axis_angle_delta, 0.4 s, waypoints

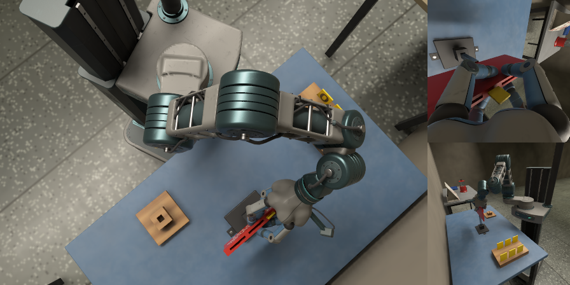R 404 -266 236, -27 -62 -73, -85 -20 48, 15, tips 0 -15 154, 20 0 156, 0 19 156, -14 0 153. Base. Camera 283 -247 1090, -7 12 -99, 90 44 -1

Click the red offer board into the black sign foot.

position: 0.0 -0.1 -0.7; rotation: -0.98 -0.13 0.14 0.2; gripper: 0.1; thumb: 0.1 1.7 -1.0; index: -3.7 0.3 -2.8; middle: 0.2 -3.6 -2.7; ring: 2.6 0.3 -1.8
base: 0.0 0.0 0.0
